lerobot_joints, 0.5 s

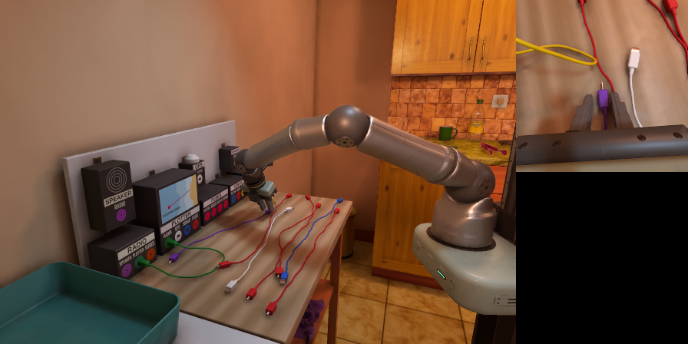R joints -15 62 -54 79 18 62 93, 575 -251 24, -28 -42 -86, -83 55 0, 25. Torso joints 503. Base. Camera 569 856 454, 3 -96 -26, -100 -3 -1
{"j1.pos": -15.3, "j2.pos": 62.2, "j3.pos": -53.6, "j4.pos": 79.4, "j5.pos": 18.2, "j6.pos": 62.1, "j7.pos": 93.3, "grip.pos": 23, "t1.pos": 502.7, "forward.pos": 0.0, "left.pos": 0.0, "turn_left.pos": 0.0}

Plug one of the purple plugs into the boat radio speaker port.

{"j1.pos": -15.3, "j2.pos": 62.7, "j3.pos": -53.7, "j4.pos": 79.3, "j5.pos": 18.7, "j6.pos": 61.9, "j7.pos": 93.2, "grip.pos": 0, "t1.pos": 502.8, "forward.pos": 0.2, "left.pos": -0.1, "turn_left.pos": 0.0}
